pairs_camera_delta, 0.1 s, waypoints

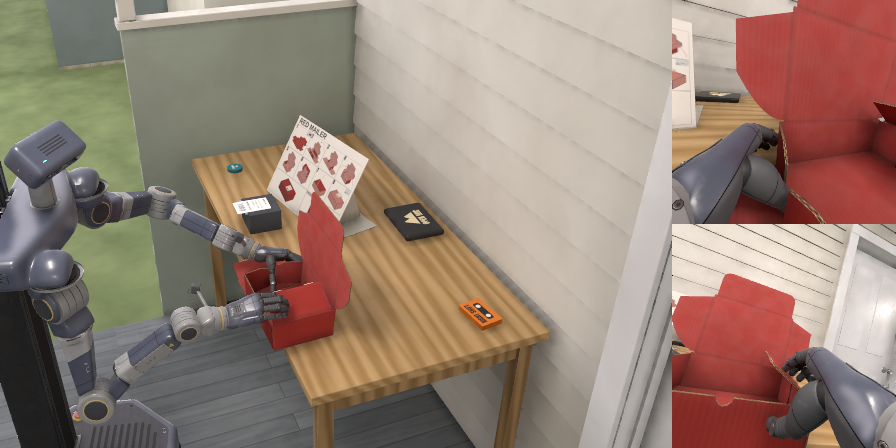R -171 230 1937, 60 27 76, 73 -56 -38, 70, tips 12 7 124, 20 92 125, 4 93 125, -12 90 121, -28 91 109. L -131 168 2169, 47 86 -18, -88 44 -20, 96, tips 24 17 121, 21 -97 126, 4 -106 125, -13 -107 122, -28 -104 103. Base. Camera 2085, 0 -85 -52

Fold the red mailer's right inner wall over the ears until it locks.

R: position x=+2 y=+2 z=+10 rotation rx=-4.1 ry=-1.5 rz=+0.2 grip=-16 thumb thumb_x=+2 thumb_y=+3 thumb_z=+0 index index_x=+1 index_y=-4 index_z=+0 middle middle_x=+0 middle_y=-1 middle_z=+0 ring ring_x=+0 ring_y=-2 ring_z=+0 little little_x=+0 little_y=-2 little_z=+1 | L: position x=+1 y=+6 z=+0 rotation rx=+0.8 ry=+1.1 rz=+0.1 thumb thumb_x=-7 thumb_y=+1 thumb_z=-1 index index_x=+2 index_y=+6 index_z=+1 middle middle_x=+0 middle_y=+0 middle_z=+0 little little_x=+0 little_y=-2 little_z=+0 | base forward=+0 left=+0 turn_left=+0.0
